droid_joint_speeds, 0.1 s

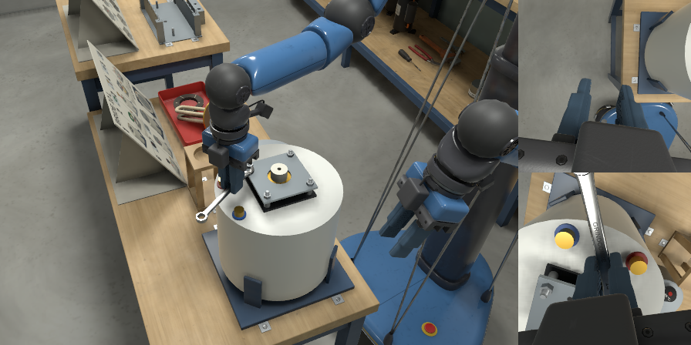R joints -13 37 58 0 -95 -11, 636 -83 1003, 0 1 -100, 42 -91 -1, 13. L joints 6 6 118 9 -104 -21, 517 227 1083, 36 -12 -93, -32 -95 0, 30. Torso joints 836. Base. Camera 955 526 1691, -38 -61 -69, -85 52 1

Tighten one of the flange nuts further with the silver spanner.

[0.06, 0.02, -0.05, 0.02, 0.02, 0.31, 1.00, 0.00, 0.00, 0.00, 0.00, 0.00, 0.00, 0.68, 0.000, 0.000, 0.000, 0.00]
